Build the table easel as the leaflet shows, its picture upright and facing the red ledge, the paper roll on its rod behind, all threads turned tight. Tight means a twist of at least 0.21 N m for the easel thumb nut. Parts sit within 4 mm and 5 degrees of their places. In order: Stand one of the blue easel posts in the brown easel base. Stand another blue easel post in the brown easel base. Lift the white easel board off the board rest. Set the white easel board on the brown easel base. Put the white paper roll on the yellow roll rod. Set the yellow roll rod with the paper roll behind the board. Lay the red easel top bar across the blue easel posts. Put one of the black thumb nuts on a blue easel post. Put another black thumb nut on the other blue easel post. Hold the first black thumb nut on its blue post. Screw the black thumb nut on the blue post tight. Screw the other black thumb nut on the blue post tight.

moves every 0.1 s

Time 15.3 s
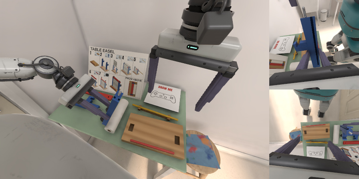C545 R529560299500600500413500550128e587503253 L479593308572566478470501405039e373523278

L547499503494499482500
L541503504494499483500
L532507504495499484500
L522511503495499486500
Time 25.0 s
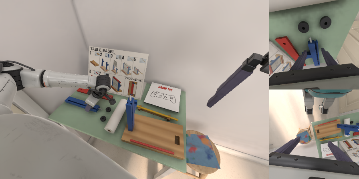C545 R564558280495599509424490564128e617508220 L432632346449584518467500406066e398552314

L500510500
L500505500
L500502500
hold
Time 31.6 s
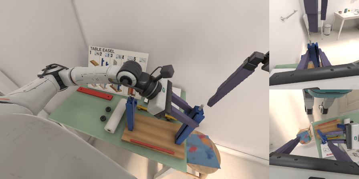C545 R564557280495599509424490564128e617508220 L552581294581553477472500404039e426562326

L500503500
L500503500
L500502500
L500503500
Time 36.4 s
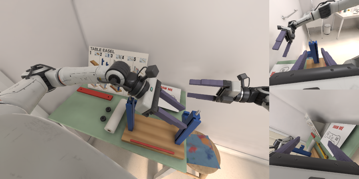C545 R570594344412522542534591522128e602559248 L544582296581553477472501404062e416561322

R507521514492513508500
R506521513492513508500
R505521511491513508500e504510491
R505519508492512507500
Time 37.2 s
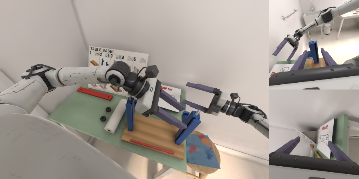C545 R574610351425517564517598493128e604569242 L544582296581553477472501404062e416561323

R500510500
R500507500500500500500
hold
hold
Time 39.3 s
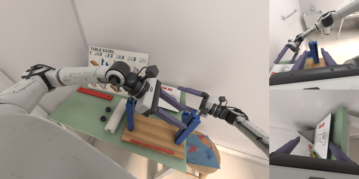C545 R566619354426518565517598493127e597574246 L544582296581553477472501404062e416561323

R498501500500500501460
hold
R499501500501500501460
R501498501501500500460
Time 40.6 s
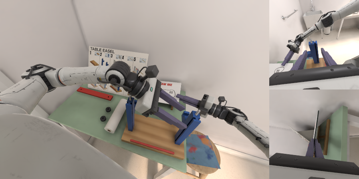C545 R565619354426518565517598493005e597574246 L544582296581553477472501404062e416561323

R500493500
R500486500
R501480500
R500476498502500501500 L499498501500500500482
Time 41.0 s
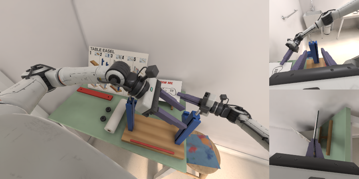C545 R566614354426518565517598493005e601571244 L544582296581553477472501404062e416561323

R499473492507499499500 L496487504500501502500
R499472486512497497500 L493475508499501504500
R500469483515496496500 L491467511499501505500
R500466482517496495500e518492480 L489464512499501505500
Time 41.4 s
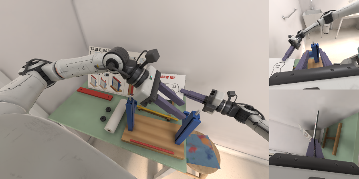C545 R565602349424512564522597508005e609569235 L541573299578557475471498404044e416555324

R501463483518496495500e515493481 L487463513499501504500
R501463483517496495500 L487462513499502504500
R500464482517495495500 L487462513499502505500
R501464481518496495500 L488462513499501505500e506478505
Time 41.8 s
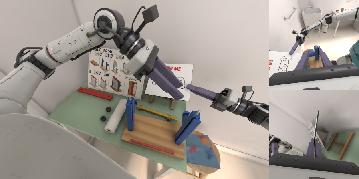C545 R566586342421503562529589534005e615566227 L535556305574562473469495405044e418547326

R499465479518496495500 L488461513499501504500
R498466477517496495500 L488461513499501504500
R496468475517495495500 L488462513499501504500
R495469472518495495500 L489462513499501504500
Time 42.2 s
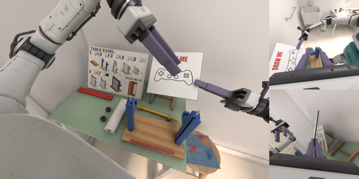C545 R565571332417495556534574557005e619564219 L530539311569566470468491406044e421538328

R494471469518496495500 L490461513499501505500
R493473467517496495500 L491460512499501505500
R492474465517496495500 L492460511499501505500
R490475464517495495500e506495478 L493462510499501506500
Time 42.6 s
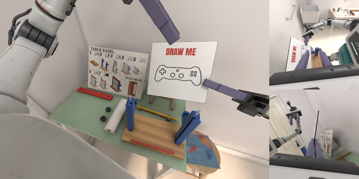C545 R562559317414488549536553576005e622563209 L525521316564570468467487407044e430527330

R490476464517495495500e506493479 L497466507498501507500
R492476466516496496500 L501473504498501508500
R494479471514496496500 L504485500499501507500
R495482477512496497500 L506496497499501506500
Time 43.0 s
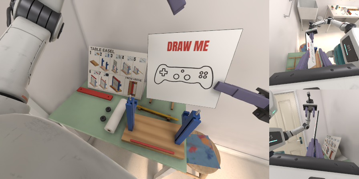C545 R558549303410485540535531589005e625560200 L525509318555576464467480408044e441515328

R496487485508498498500 L507503497499501504500
R498491491505499499500 L507507496
R499494496503499500500 L506508496500500501500
L504506497
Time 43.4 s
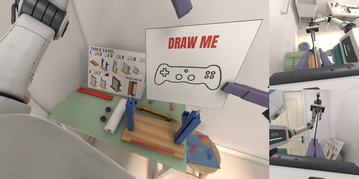C545 R557545298408485537533522592005e625559198 L528511316551578463467478408044e444514328

L502503499
R500500500 L501501500
L500500500
hold
hold
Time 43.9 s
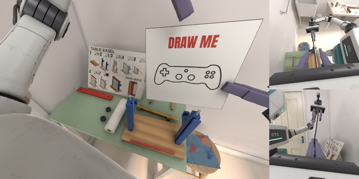C545 R557545298408484537533522592005e625559198 L528512316551578463467478408044e444515328

L504507497
L508513493
L510515492
L510514493501501500500
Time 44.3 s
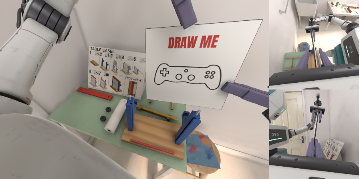C545 R557545298408484537533522592005e625559198 L531516314551578463467478408044e444517329

L508511495
L505507497
L502504498
hold
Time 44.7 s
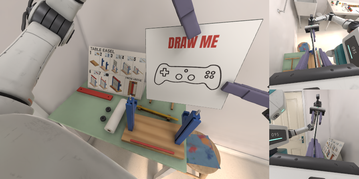C545 R557545298408484537533522592005e625559198 L534520312551578463466479408044e445519330

hold
L500499500500500500460
L500499500500500500460
L500500500500500500460
hold
L500500500500500500463
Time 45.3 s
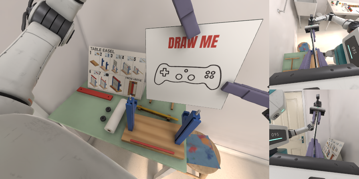C545 R557545298408484537533522592005e625559198 L534520312551578463466479408015e445519330

hold
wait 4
R500500500500500500525
hold
hold
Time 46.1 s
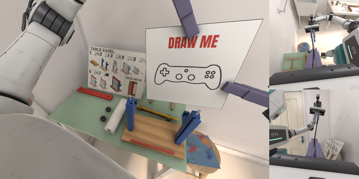C545 R557545298408485537533521592010e625559198 L534520312551578463466479408004e445519330

hold
hold
hold
R504500498
R511502495
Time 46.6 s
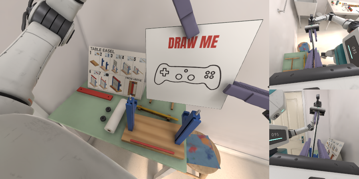C545 R558545298408484537533522592030e625559198 L534520312551578463466479408004e445519330

R518503493
R522504491
R518503492 L496498496501499501500
R509501496 L491496489504499501500
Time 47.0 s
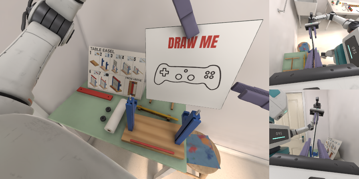C545 R566546294408484537533522592030e625559194 L533520311550579464467479408004e445518329

R502500499500500501500 L485495481507499502500
L480494475509498503500e486484495
R500500499 L480497476511498503500
L485503482511499503500
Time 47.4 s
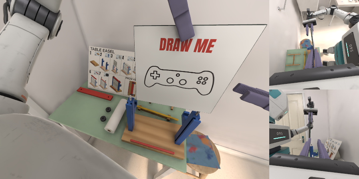C545 R566547294409483537533522592030e625559194 L526519302548585477470492405004e440513328

L491507490508499503500
L496507496505499503500
L498508499503500502500
L499509500
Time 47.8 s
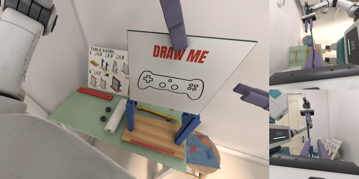C545 R567547294409483537533522592030e625559194 L523522299545588486471500404004e439511327

L500507500
L500503500
hold
hold
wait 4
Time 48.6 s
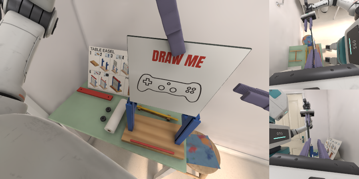C545 R567546294409484537533522592030e625559194 L523524299545588486471500404004e438512327

L501504500501499499500
L501507500
L500506500
L500504500
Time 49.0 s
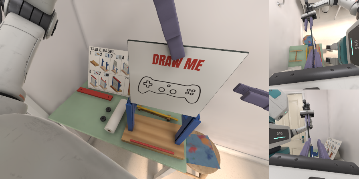C545 R567546294409484537533522592030e625559194 L523526299546588487472501404004e437514328

L500504500
L500503500
L500503500
L500503500
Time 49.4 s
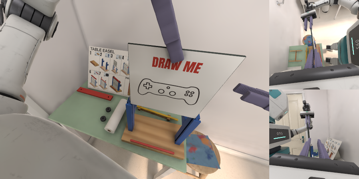C545 R567546294409484537533522592030e625559194 L523528299546588487472501404004e437515328

L500503500
L500503500
hold
L499501500
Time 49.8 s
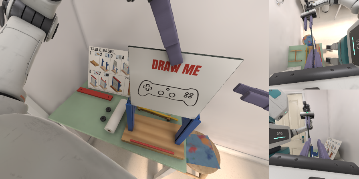C545 R567547294409484537533522592030e625559194 L524529299546588487472501404004e436515328

hold
hold
L500511500
L500524500
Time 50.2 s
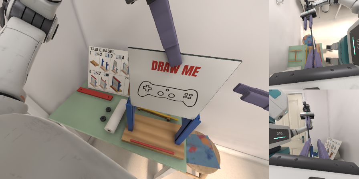C545 R567546294409483537533522592030e625559194 L523531299546588487472501404004e436517328

L500534501
L500539501
L500542501
L500542500
